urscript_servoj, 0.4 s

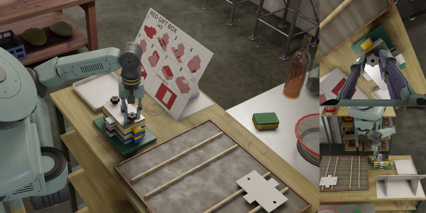R joints -96 110 62 109 61 108 83, 545 234 132, 0 0 -100, -96 26 0, 31. Torso joints 558. Base. Camera 275 -860 1126, 24 72 -65, 95 -30 3
servoj([-1.6811, 1.9119, 1.0848, 1.9094, 1.0670, 1.8772, 1.4444])
rq_move(190)
set_torso([0.558])
set_base([0.000, 0.000, 0.0000])

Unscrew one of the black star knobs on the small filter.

servoj([-1.7010, 1.9520, 1.1080, 1.9073, 1.0421, 1.8414, 0.9681])
rq_move(202)
